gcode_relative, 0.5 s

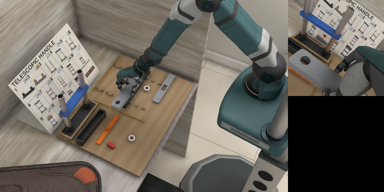R 540 187 197, -11 15 -98, 99 8 -10, 23, tips 15 20 124, 15 71 125, 6 45 63. Base. Camera -82 989 1456, 34 -51 -79, -83 -56 1

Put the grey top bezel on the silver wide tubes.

G91 G1 X74.9 Y61.5 Z71.1 A0.3 B1.0 C2.2 S8.2
